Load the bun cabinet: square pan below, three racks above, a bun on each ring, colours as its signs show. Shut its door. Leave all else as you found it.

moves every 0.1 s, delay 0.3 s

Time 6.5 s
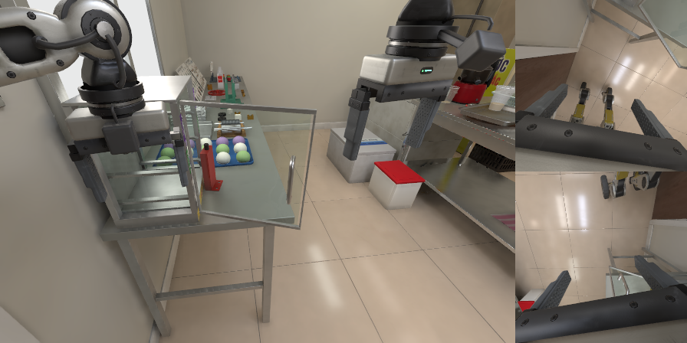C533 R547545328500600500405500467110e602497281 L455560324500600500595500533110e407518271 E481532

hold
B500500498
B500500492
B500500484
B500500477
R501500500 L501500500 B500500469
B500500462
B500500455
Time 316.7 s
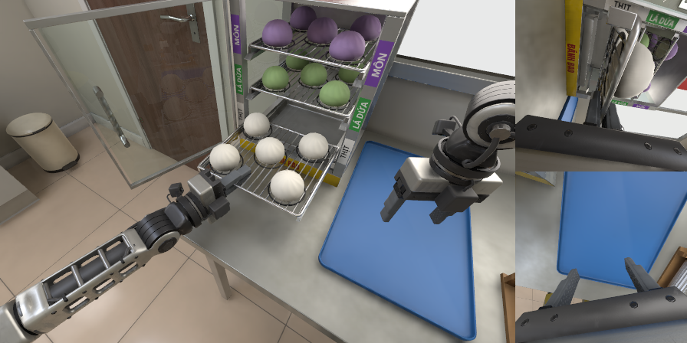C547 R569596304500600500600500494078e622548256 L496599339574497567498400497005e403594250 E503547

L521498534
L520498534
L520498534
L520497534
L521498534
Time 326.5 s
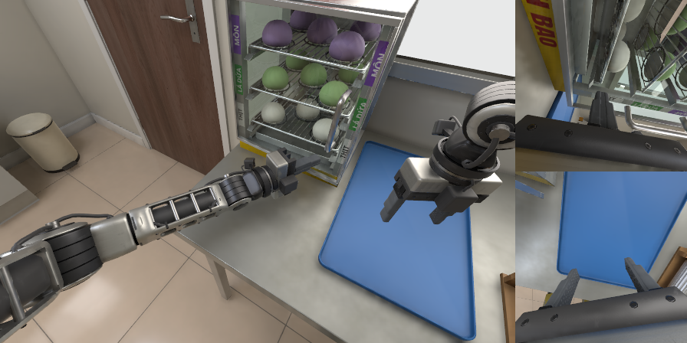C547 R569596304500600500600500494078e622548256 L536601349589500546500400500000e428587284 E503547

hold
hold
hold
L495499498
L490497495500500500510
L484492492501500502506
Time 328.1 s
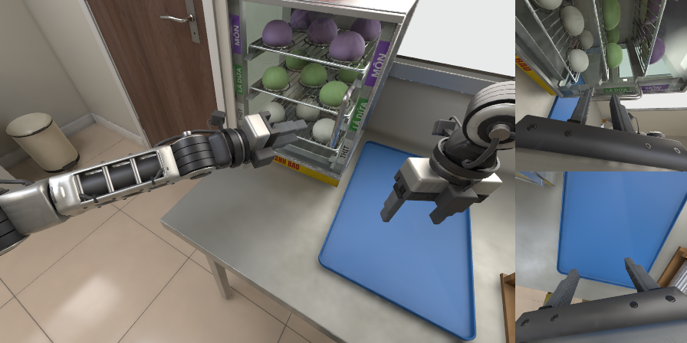C547 R569596304500600500600500494078e622548256 L521574344586515549532409473032e407568289 E503547

Re500500500 L496445509516500519514e504437509
R500500500 L498444511516500519500e508439505
L499444512516500518515e511443501
L500443512516500518500e513446497
L500444513516499518510e516451495
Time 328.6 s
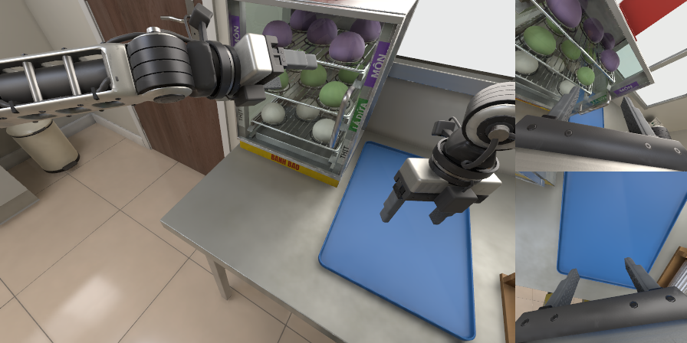C547 R569596304500600500600500494078e622548256 L515544346577528557561440448074e403535297 E503547

L503447516514499516500e519458495
L506450520512500514503
L511454526509500511500
L515458530507500508500
L517465529505500505500
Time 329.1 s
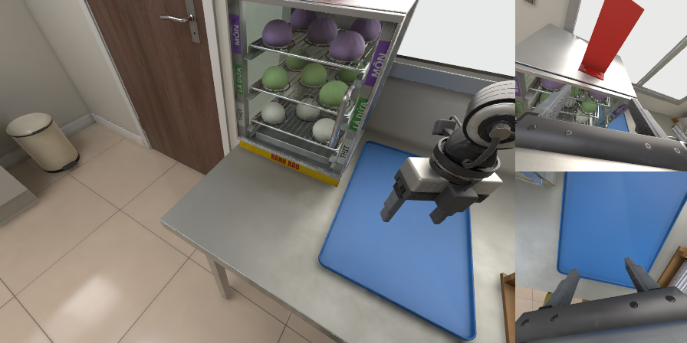C547 R569596304500600500600500494078e622548256 L516514353566534567575480437099e411506295 E503547

L515472526504500503500
L511480520
L507488514501499501500
L503495507
L501498502501500500500
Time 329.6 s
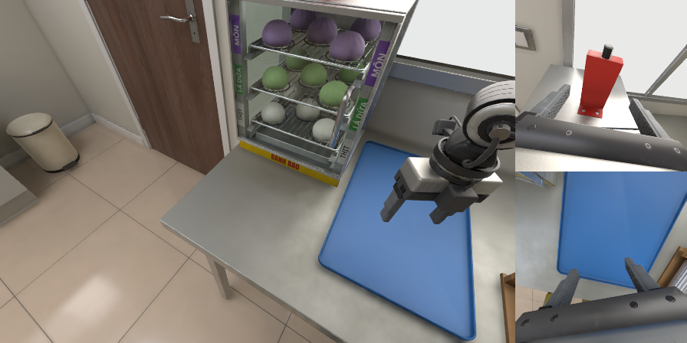C547 R569596304500600500600500494078e622548256 L523494366561535571576498435102e429497297 E503547

hold
hold
L503502503
L506504508
L511507513
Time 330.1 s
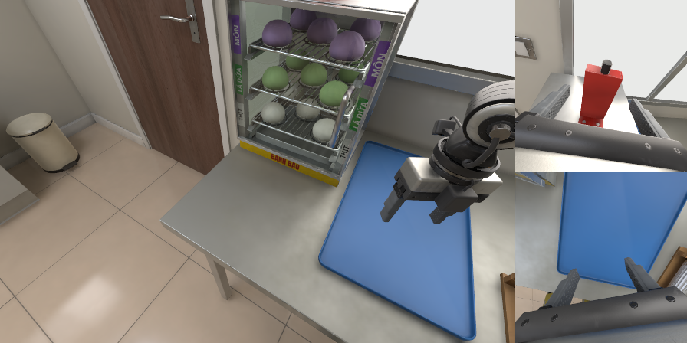C547 R569596304500600500600500494078e622548256 L525489371561535571576500435102e434497298 E503547

L514508517e520504504
L516509519e523505504
L515509519
L511507515
L507504510
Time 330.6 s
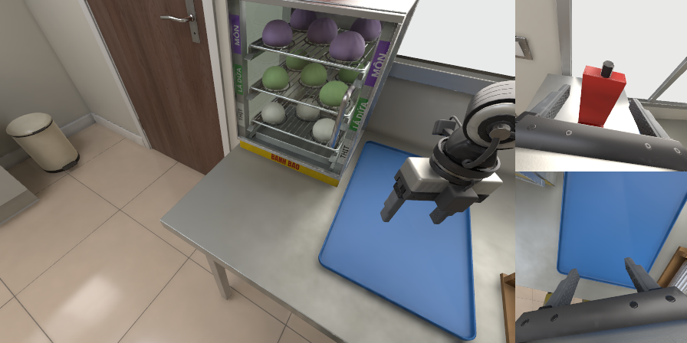C547 R569596304500600500600500494078e622548256 L530492377561535571576500435102e440499300 E503547

hold
L501501501
L500500500
L500500500500500499460
L500500500500500499460
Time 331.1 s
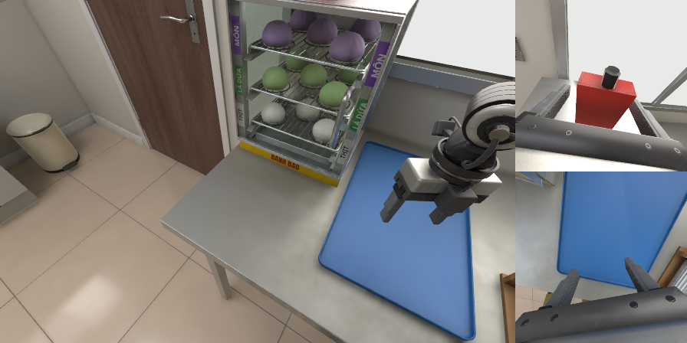C547 R569596304500600500600500494078e622548256 L535496383561535571576500435102e449502301 E503547

L500500500500500500460
L500500500500500500460
L500500500500500500490
L500500500500500500490
L500500500500500500490
hold
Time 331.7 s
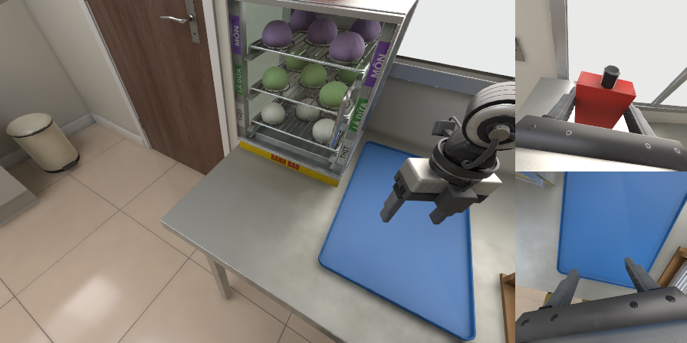C547 R569596304500600500600500494078e622548256 L535496383561534571576500435072e449502301 E503547

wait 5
L500499501
hold
hold
hold
L500495498
L498491495
L494487488
L489486480501501501500
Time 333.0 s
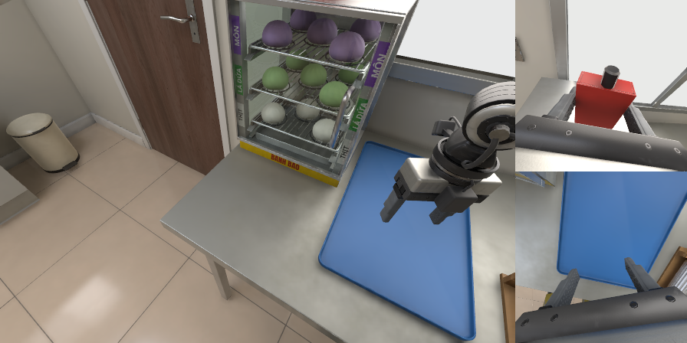C547 R569596304500600500600500494078e622548256 L535495384561534571576500435072e449502301 E503547

L484488469
L480491461500502500500e459487489
L478496458499503500500e457489487
L479502457499503500500e459494487
L482512459500503500500e461500489
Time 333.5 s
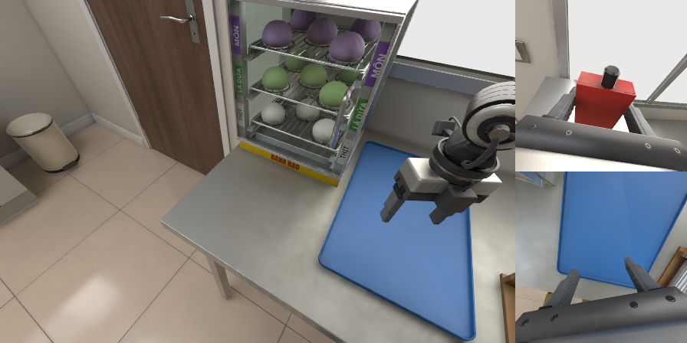C547 R569596304500600500600500494078e622548256 L530489373562534571575501434072e440498299 E503547

L485524462500504500500e465506491
L489536471e471512495
L493546481499502501500e479517500
L498554491e486521505
L500558497e491525509
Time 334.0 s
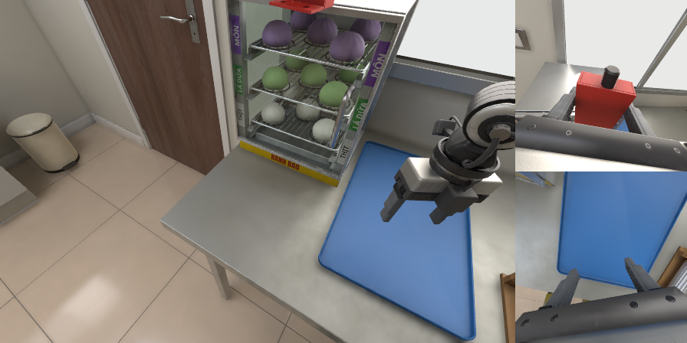C547 R569596304500600500600500494078e622548256 L519495351566533568571501430072e418496293 E503547

L501559499e494529511
L501559500e496534512
L501559500e497536511
L500559500e497538509
L500558500e500542508
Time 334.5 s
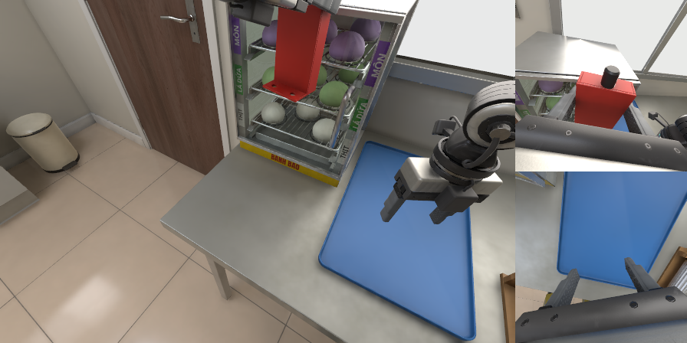C547 R569596304500600500600500494078e622548256 L518526347566534566571501429072e411508296 E503547

L501557500e502541506
Re500501500 L503555501e503540504
L504552503e505540502
L506548506e507536501
L507545508e509533500
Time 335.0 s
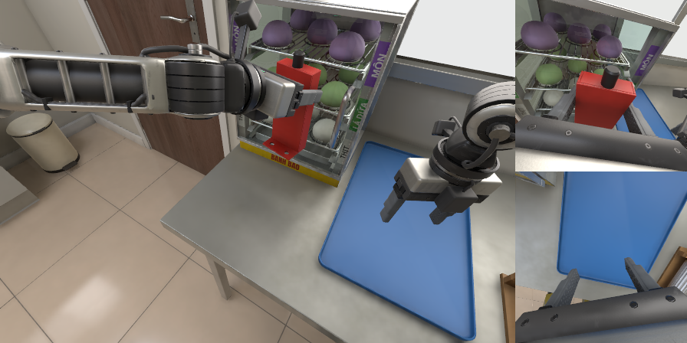C547 R569596304500600500600500494078e622548256 L519558347566534566571501429072e411530301 E503547

L508541509e510530499
L507537508e510527498
L505528506e509520498
L504518504e506512499
L502508502e503504500
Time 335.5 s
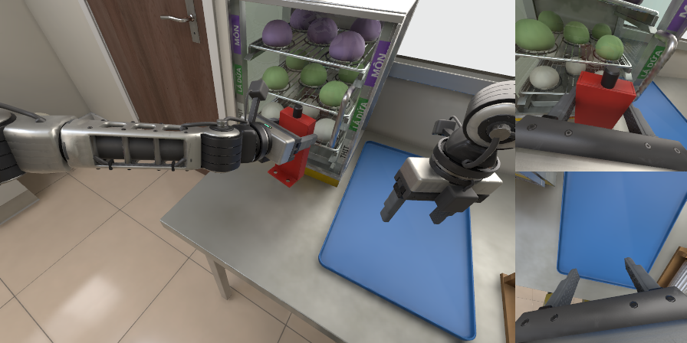C547 R569596304500600500600500494078e622548256 L523583351566534566571501429072e416549301 E503547

Le500501500
hold
hold
L500502501
L501507502500501499500
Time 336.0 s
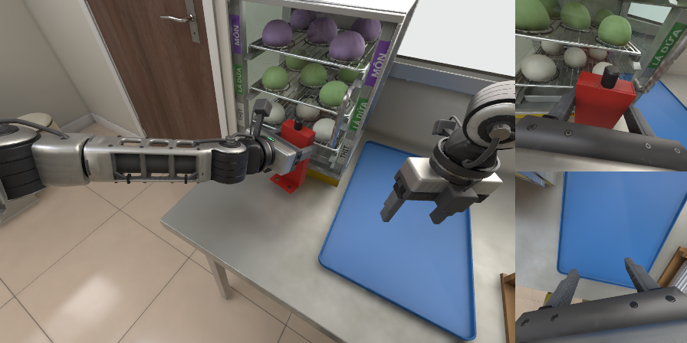C547 R569596304500600500600500494078e622548256 L524590353566534566571501429072e419556301 E503547

L502510502
L501511503
L501509501
L500505501
L500502500
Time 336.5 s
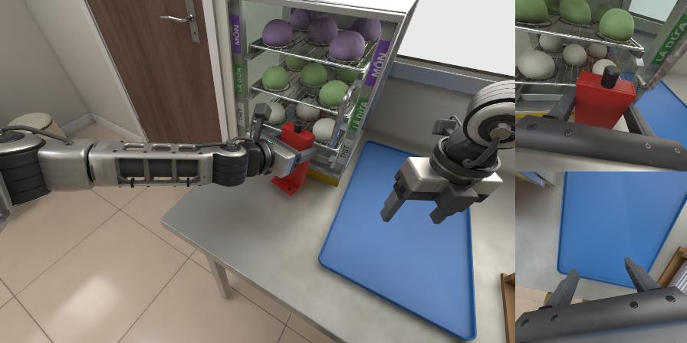C547 R569596304500600500600500494078e622548256 L525593354567534566570500428072e419558300 E503547

hold
hold
hold
L500500500500500500522
hold
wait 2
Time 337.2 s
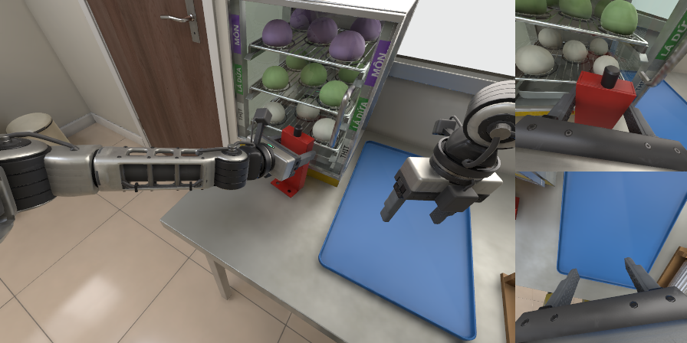C547 R569596304500600500600500494078e622548256 L525595354567534566570500429072e420560300 E503547

L498500498
L495498494
L489494489
L483491484e481491495
L479488479
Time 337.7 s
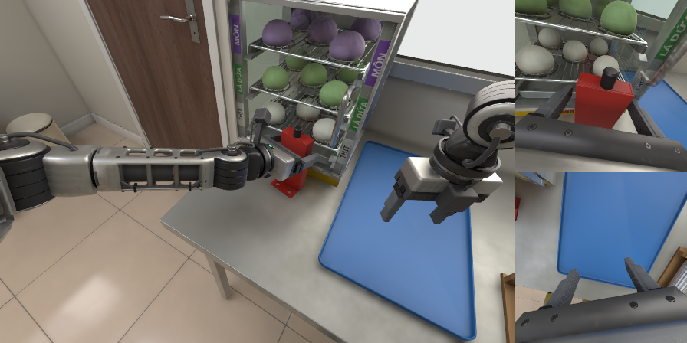C547 R569596304500600500600500494078e622548256 L524595353567534566570500428094e419560300 E503547

L475487477
L472486477
L469485478
L467485479
L467486481e469484478
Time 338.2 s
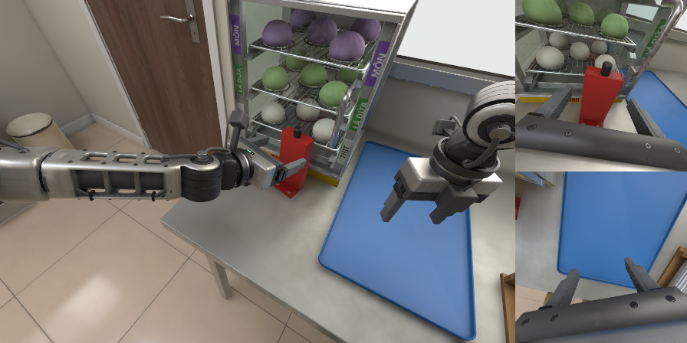C547 R569596304500600500600500494078e622548256 L513589343567534566570500429094e408556296 E503547

L472488485
L480492490
L489495494
L496498498
hold
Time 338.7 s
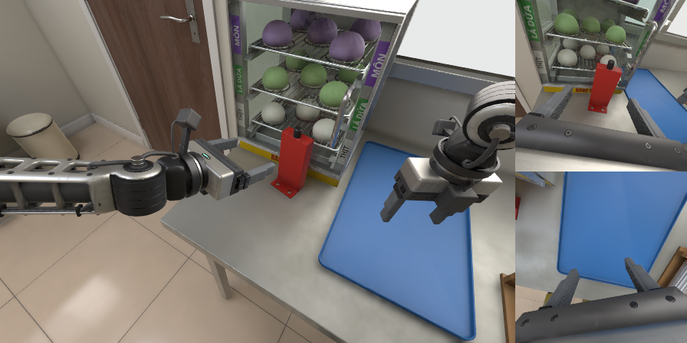C547 R569596304500600500600500494078e622548256 L496582333567534566570500429094e391550285 E503547

hold
L500500500
hold
hold
hold
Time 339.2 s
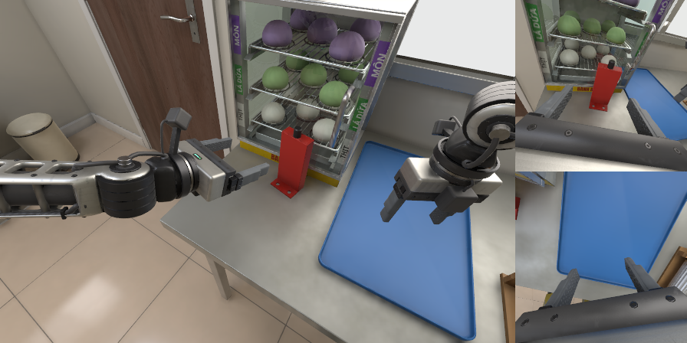C547 R569596304500600500600500494078e622548256 L495581332567534566570500429094e388548282 E503547

hold
hold
hold
hold
hold
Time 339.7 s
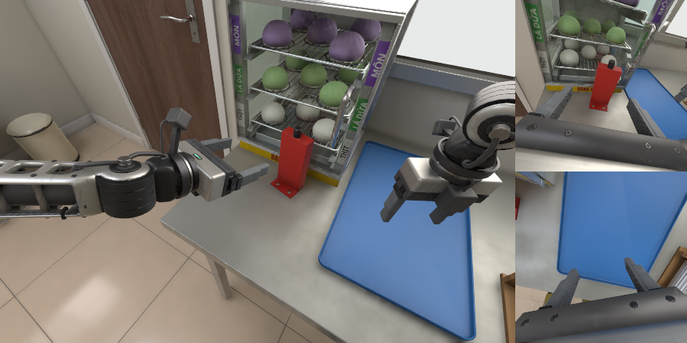C547 R569596304500600500600500494078e622548256 L495581332567534566570500429094e388548282 E503547

done
